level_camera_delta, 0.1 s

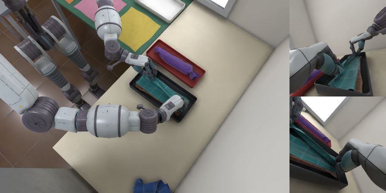R 187 997 307, 47 87 11, 67 -44 60, 0, tips 18 48 154, 29 61 154, 6 61 155. L 39 988 476, 57 71 -41, -77 64 4, 0, tips 17 -48 154, 29 -60 154, 6 -63 156. Base. Camera 1047, 0 94 34, 100 0 0

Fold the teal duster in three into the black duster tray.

R498501496499500501501t505521492i500487495m501493496 L499499500500500501500t507477492i500513495m501509495 B500500500
